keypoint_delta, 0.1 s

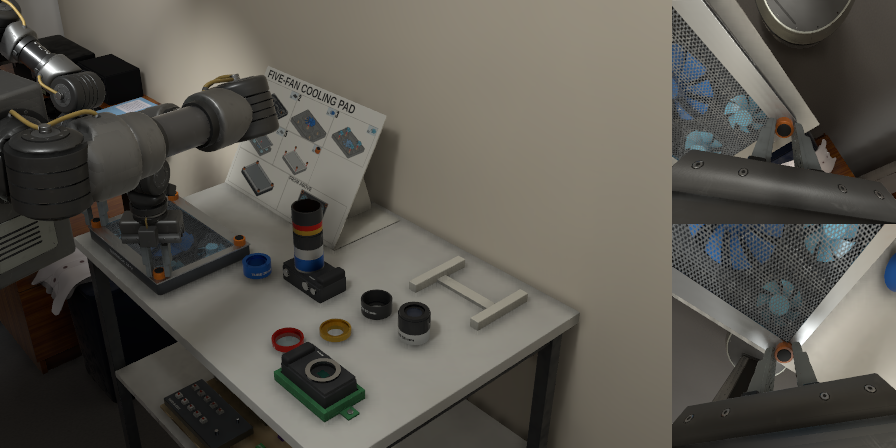R -366 876 1353, 0 100 1, 100 0 -1, 24. L -539 876 1558, 0 100 0, -99 0 16, 23. Base. Camera 929, -1 50 87, 100 3 0

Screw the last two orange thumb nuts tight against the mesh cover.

R500500498523500501476500500 L500500500523500498476500504 B500500500
